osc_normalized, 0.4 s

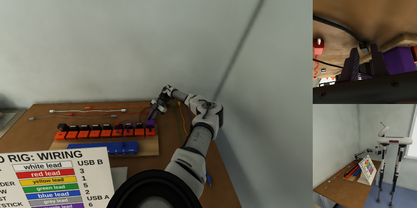R 745 18 819, -43 56 -71, -79 -62 0, 22. Base. Camera 250 -3 1476, 69 -3 -72, -4 -100 0

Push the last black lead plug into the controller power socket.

[0.000, -0.001, -0.042, 0.000, 0.000, 0.000, 0.61, 0.000, 0.000, 0.000]
